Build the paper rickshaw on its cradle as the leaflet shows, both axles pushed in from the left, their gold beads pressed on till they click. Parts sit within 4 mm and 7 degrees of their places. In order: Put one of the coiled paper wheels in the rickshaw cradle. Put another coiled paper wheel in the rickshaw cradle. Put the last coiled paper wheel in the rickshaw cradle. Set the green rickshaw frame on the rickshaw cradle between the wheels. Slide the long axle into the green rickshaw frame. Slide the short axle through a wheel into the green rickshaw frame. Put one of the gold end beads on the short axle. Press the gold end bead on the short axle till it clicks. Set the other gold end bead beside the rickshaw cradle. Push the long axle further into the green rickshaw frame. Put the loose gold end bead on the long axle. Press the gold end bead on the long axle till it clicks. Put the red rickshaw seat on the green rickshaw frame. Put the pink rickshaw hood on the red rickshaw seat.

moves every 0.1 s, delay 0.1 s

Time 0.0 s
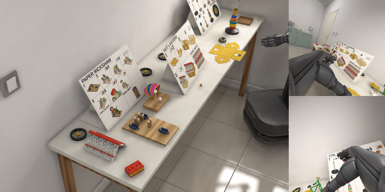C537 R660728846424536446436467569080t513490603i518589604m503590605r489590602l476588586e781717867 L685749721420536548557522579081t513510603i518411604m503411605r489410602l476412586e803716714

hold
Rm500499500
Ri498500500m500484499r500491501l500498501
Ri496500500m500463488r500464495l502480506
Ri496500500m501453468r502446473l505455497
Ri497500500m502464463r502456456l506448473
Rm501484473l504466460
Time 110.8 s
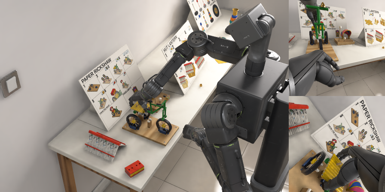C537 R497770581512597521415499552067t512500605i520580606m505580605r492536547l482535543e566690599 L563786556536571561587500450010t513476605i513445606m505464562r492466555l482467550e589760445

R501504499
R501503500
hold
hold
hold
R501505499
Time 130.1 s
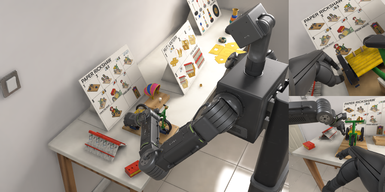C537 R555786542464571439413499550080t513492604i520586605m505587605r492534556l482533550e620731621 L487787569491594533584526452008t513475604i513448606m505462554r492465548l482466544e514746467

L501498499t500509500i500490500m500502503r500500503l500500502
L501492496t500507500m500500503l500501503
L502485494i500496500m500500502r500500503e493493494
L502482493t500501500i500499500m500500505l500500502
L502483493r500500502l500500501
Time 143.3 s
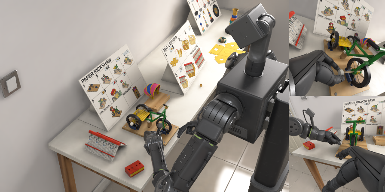C537 R555786542464571439413499550080t513492604i520586605m505587605r492534556l482533550e620731621 L519787553555548568583474451005t514475605i514451606m506463555r492464548l482466543e528749439

hold
hold
hold
L500500499
hold
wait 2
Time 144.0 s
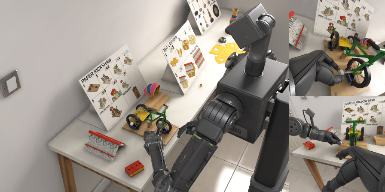C537 R555786542464571439413499550080t513492604i520586605m505587605r492534556l482533550e620731621 L519787553555548568583474451005t514475605i514451606m506463555r492464548l482466543e528749439

L503499503
L505499506
L506499509499500500500
L507499510
L507499509
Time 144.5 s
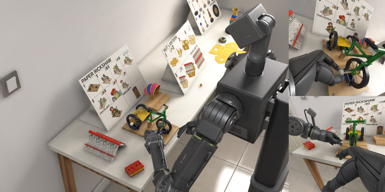C537 R555786542464571439413499550080t513492604i520586605m505587605r492534556l482533550e620731621 L520787555555548568583474451005t514475605i514451606m506463555r492464548l482466543e529750441

L507499509
L506500509500500501500
L506500509
L504499506
hold
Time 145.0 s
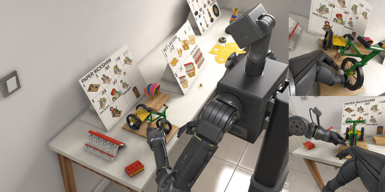C537 R555786542464571439413499550080t513492604i520586605m505587605r492534556l482533550e620731621 L522787560555549568583474451005t514475605i514451606m506463555r492464548l482466543e531753445

hold
hold
L501500500t500493498i500508498
L502501500t500498499i500503499
Lt500501500i500499500
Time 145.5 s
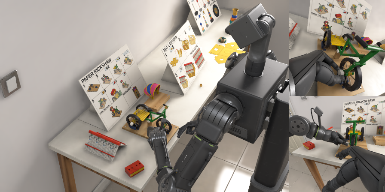C537 R555786542464571439413499550080t513492604i520586605m505587605r492534556l482533550e620731621 L523787561555549568583474451006t513475605i513451606m506463555r492464548l482466543e531754446

Lt500501500i501499500
Lt500502500i500498500
Lt500502500i500498500
Lt500505500i499493499m500500501r500500501l500500501
L500499499t500509500i500488499m500499503l500500502
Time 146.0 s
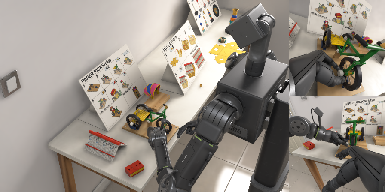C537 R555786542464571439413499550080t513492604i520586605m505587605r492534556l482533550e620731621 L523787561555549568583474451011t513478605i513447606m506463555r492464548l482466544e532754445

L496495494t500507499m500500504r500502505l500501502
L492491489t500503500i500494500m500501505r500501505l501502503
L490490487m500501504l501502503
L491491488i499500500m500500504r499500503
L495494492
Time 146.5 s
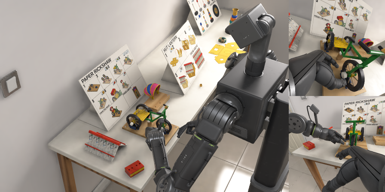C537 R555786542464571439413499550080t513492604i520586605m505587605r492534556l482533550e620731621 L520785557555549568583474451021t513484605i513437606m506464561r492466553l483468547e530751443

Ll500500501
Lr500500501l500500501
Ll500500501
hold
Ll500500501
Ri499501500m500495500
Rt500499499i497502499m499475495 Ll500499501
Rt500498499i495503499m499456477
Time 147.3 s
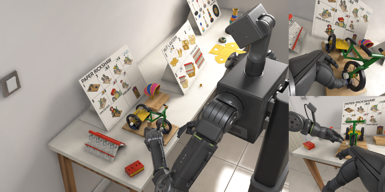C537 R555786542464571439413499550080t513492604i520586605m505586605r492534556l482533550e620731621 L519784556555549568583474451021t513484605i513438605m506463562r491466555l482468550e528750441

Rt500497499i494503498m500459463
Rm501476467
Rm501492481
Ri499501500
Rm500499495
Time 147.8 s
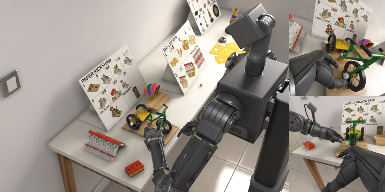C537 R555786542464571439413499550061t513489603i513589604m505537568r492534556l482533550e620731621 L519784556555549568583474451021t513484605i513438605m506463562r491466555l482467550e528750441

hold
hold
R503496514503498501500t499508501i500497501 L494497490498503504500
R506492529507495503500t499513502i500492502 L487496479496506508500
R510487545512493505500t500516501i500489501e531464520 L478498471495508512500
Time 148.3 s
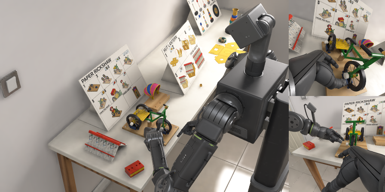C537 R555785543465571439413498549059t513491603i513589604m505536563r492534556l482533550e621730622 L518784555555550567583475450021t513484605i513438605m506463562r491466555l482467550e528749440

R513484553515491506500t500513500i500488500e544460518 L473500469495508514500
R516482558516491507500t500511500i500489500e554459513 L472495473496507516500
R518480558517491507500t500507500i500488500 L475488479497507517500
R520479558517491506500t500508500i500488500 L483481487498505514500
R522478557517490505500t500505500i500495500 L491480493498503511500
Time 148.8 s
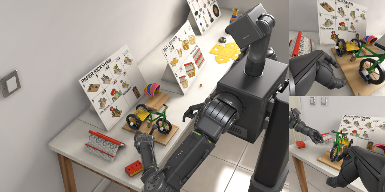C537 R561778570464581454408479533029t513511605i513569605m505536563r492534556l482533550e646709629 L506781542548568556581491441021t513484605i513438605m506463562r491466555l482467550e518734431

R524477556517490504500t500502500i500496500 L497485498
R525478553517491503500t500499500i500499500
R521481542514493502500t500503499i500494499m500500499r500500499
R516486530511495501500t500502500i500498500m500501500r499500500
R512489523508496501500t500503500i500497500
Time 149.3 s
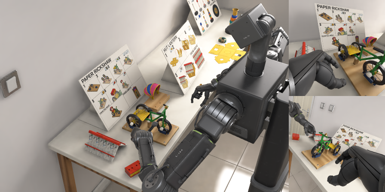C537 R570769593465588469406468515022t513515604i513563605m505536562r492534555l482533550e666698624 L504777541544572554580496440021t513484605i513438605m506463562r491466555l482467550e517732430

R512489520507496501500t501507499i501493499m500500498r500500499l500500499
R512489520507497501500t500500501i500501500m500499500r501500500l501500500e515488491 Le500500501
R513488520507497500500t500499500e510482493 L501499499e500500501
R514488521508496500500m500500501r500500501l500500501e507477495 Le498497500
R514487521508495500500
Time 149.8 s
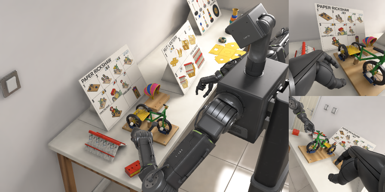C537 R576764603465591477406465505017t513518605i513560605m505536562r492534555l482533549e675693619 L504777541544572554580496440021t513484605i513438605m506463562r491466555l482467550e518732430

R513487520508495501500t500499500
R517485524510495500500
R524479533513494500500
R532473539516492499500
R536470542517491498500
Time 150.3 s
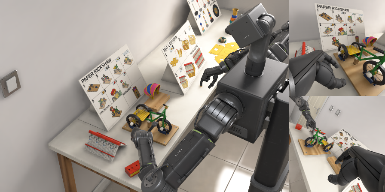C537 R584756617466594491407465490020t513516604i513562605m505536562r492534556l482533550e680678614 L504777541544572554580496440021t513484605i513438605m506463562r491466555l482467550e517731430

R539469541517491498500e514470477
R540468540516491497500e513475477
R541467538516491496500
R542467535516491495500
R543466533516490495500
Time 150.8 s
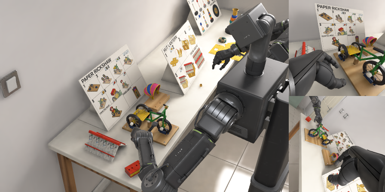C537 R602742637470595511409475469020t513516604i513562605m505536562r492534556l482533550e685665603 L504777541544572554580496440021t513484605i513438605m506463562r491466555l482467550e517731430

R544465531516490494500
R544464529515491494500
R544464526514491493500
R541467521512492493500
R533473516510494494500
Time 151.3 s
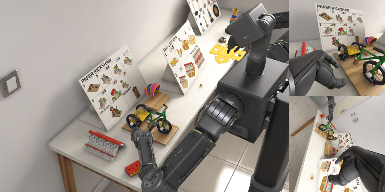C537 R622726651475592529413492451020t513516604i513562605m505536562r492534556l482533550e688657594 L504777541544572554580496440021t513484605i513438605m506463562r491466555l482467550e517731430

R523481510507496496500
hold
R504496501
hold
hold
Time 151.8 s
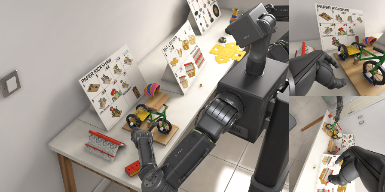C537 R630720655477591535416500446020t513516604i513562605m505536562r492534556l482533550e689656592 L504777541544572554580496440021t513484605i513438605m506463562r491466555l482467550e517731430

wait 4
R500500498
hold
hold
R500499499
hold
hold
B500497504
B499492511
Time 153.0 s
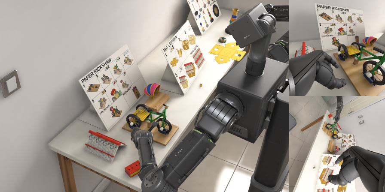C537 R629720656478591535416500446020t513516604i513562605m505536562r492534556l482533550e688656593 L504777540544572554580496441021t513484605i513438605m506463562r491466555l482467550e518731430

B499486520
B499479529
B499473537
B498468544
B498463551
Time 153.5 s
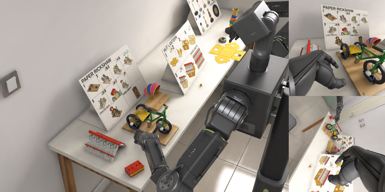C537 R618720666473591532423500436020t513516604i513562605m505536562r492534556l482533550e685656611 L508777537537572559587496451021t513484605i513438605m506463562r491466555l482467550e535731429

B499458558
B499454564
B499450569
B499447573
B499445577
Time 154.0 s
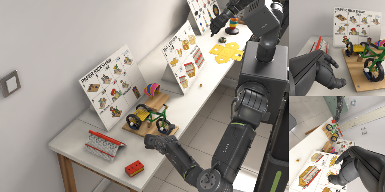C537 R595720682467591526439500421020t513516604i513562605m505536562r492534556l482533550e674656639 L517777532523572566596496471021t513484605i513438605m506463562r491466555l482467550e562731432

B500443579
B500442580
B499442581
B499442580
B500443579
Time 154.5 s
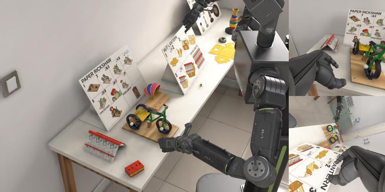C537 R559720696461591514466500406020t513516604i513562605m505536562r492534556l482533550e647656678 L530777528502572570600496501021t513484605i513438605m506463562r491466555l482467550e603731446

B500445576
B499448573
B499451569
B499454564
B499458558
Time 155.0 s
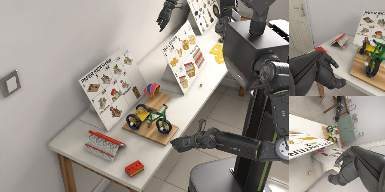C537 R520720697458591502496500400020t513516604i513562605m505536562r492534556l482533550e606656709 L543777529481572567595496532021t513484605i513438605m506463562r491466555l482467550e641731476

B498463551
B498468544
B499473537
B499479529
B499486520
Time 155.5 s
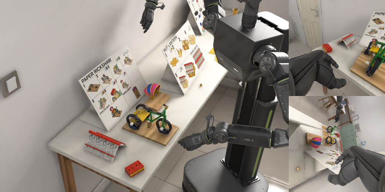C537 R501720694458591495511500401020t513516604i513562605m505536562r492534556l482533550e586656718 L549777531471572563589496546021t513484605i513438605m506463562r491466555l482467550e653731492

B500492511
L502500498500500501500
hold
hold
L501499501
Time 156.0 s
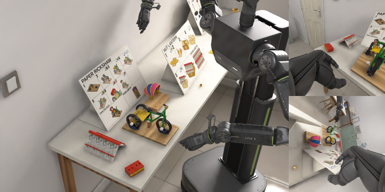C537 R498720692459591494514500401020t513516604i513562605m505536562r492534556l482533550e580656720 L550777531469572562588497548021t513484605i513438605m506463562r491466555l482467550e656731497

hold
hold
hold
hold
R501514498
R500529497
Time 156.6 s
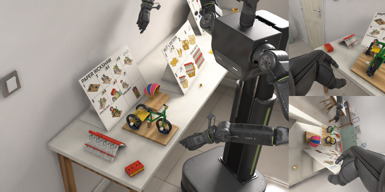C537 R498720692458591494514500401020t513516604i513562605m505536562r492534556l482533550e579656720 L550777531469572562588497548021t513484605i513438605m506463562r491466555l482467550e656731497

R499542496
R499548496500499500500
R499551495
R500551495
R500551495
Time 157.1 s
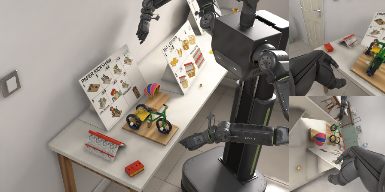C537 R497738691459591494514500401020t513516604i513562605m505536562r492534556l482533550e574663722 L550777531469572562588497548021t513484605i513438605m506463562r491466555l482467550e656731497

R500551495
R499551495500499501500
R499550495
R499548494
R499546493
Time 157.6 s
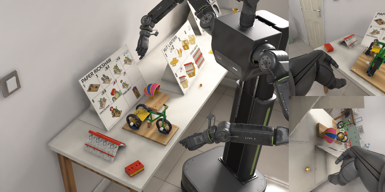C537 R496764688458591492516499401020t513516604i513562605m505536562r492534556l482533550e562677723 L550777531469572562588497548021t513484605i513438605m506463562r491466555l482467550e656731497

R498543492
R497540493
R497535493
R498529494
R500518496
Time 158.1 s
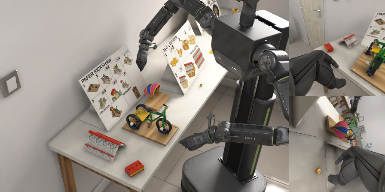C537 R494783685458591493516499401020t513516604i513562605m505536562r492534556l482533550e553688720 L550777531469572562588497548021t513484605i513438605m506463562r491466555l482467550e656731497

hold
hold
hold
R499508501
R497516501501500500500
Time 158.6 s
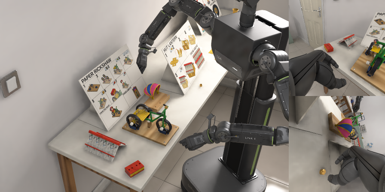C537 R494787684458591493515500401020t513516604i513562605m505536562r492534556l482533550e552690720 L550777531469572562588497548021t513484605i513438605m506463562r491466555l482467550e656731497

R496522501
R496522500
R497518500
R498513500
R499507500
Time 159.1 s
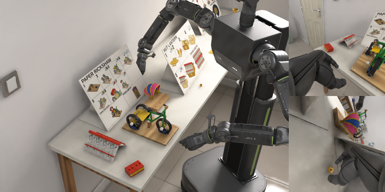C537 R492796684458591493516500401020t513516604i513562605m505536562r492534556l482533550e547697717 L550777531469572562588497548021t513484605i513438605m506463562r491466555l482467550e656731497

hold
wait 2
Rt500503500i500498500
Rt500505500i500496500
Rt500505500i500496500
Rt500505500i500496500
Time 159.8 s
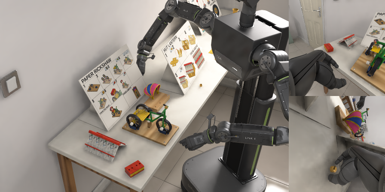C537 R491798685458591494515500401016t513520605i513560605m505536562r492534556l482533550e547697716 L550777531469572562588497548021t513484605i513438605m506463562r491466555l482467550e656731497

Rt500504500i500496500
Rt500504500i500496500
Rt500504500i500496500
Rt500504500i500496500
Rt500504500i500496500
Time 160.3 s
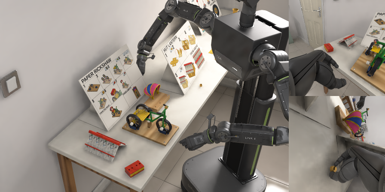C537 R491797685458591494515500401007t513526605i513554605m505536562r492534556l482533550e547697716 L550777531469572562588497548021t513484605i513438605m506463562r491466555l482467550e656731497

Rt500505500i500495500
Rt500501500i500499500
Rt501505498i501494498m500500499r500500499l501500499
Rt500507497i501493497m500500497r500500497l501500498
Rt500509497i501491497
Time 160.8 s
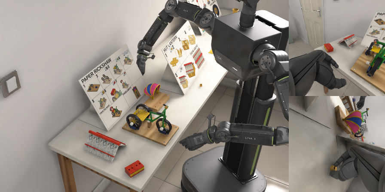C537 R491797685458591494515500401004t513528605i513552605m505536562r492534555l482533550e547697716 L550777531469572562588497548021t513484605i513438605m506463562r491466555l482467550e656731497

Ri501493498m500500497l500500498
Rt501508498m500500497r500500498l500500498
Rr500500498
hold
Ri501492498m500500497r500500498l500501498
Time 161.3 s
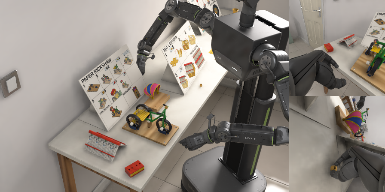C537 R491797685458591494515500401003t512528604i513552605m505537557r492533552l482533547e547697716 L550777531469572562588497548021t513484605i513438605m506463562r491466555l482467550e656731497

hold
hold
Rm500501499r500501499l500501499
hold
hold
R501497499 L496497494506498496500t499493500i500505500
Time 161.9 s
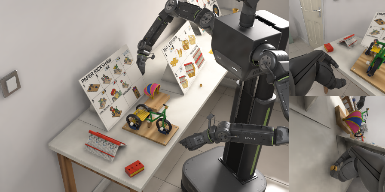C537 R491797685458591494515500401003t512528604i513551605m506538554r492534549l482535544e547697716 L550777531469572562588497548021t513484605i513438605m506463562r491466555l482467550e656731497

R501494500r500501499l500500499 L493496488512497492500
R501487500 L498501484516497491500i500506500
R501479500 L508506484517497493500t500494500i500506500
R503470502 L521501483517499499500t500495500i500506500
R505464505 L528490483515500504500t500494500i500506500
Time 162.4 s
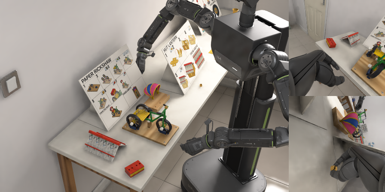C537 R491791685458591494515501401003t512528604i513551605m506538554r492535548l482535544e550693719 L552777526473558576585477548008t512475605i513446606m506463562r491466555l482467550e655726493

R506460508 L524481484510500506500t500494500i501506500
R507458509e523477510 L515479489506501506500t500494500i501506500
R506456508 L507485494t500494500i501506500
R505454507 Lt500493499i500506499
R505449505 Lt500497499i500504499
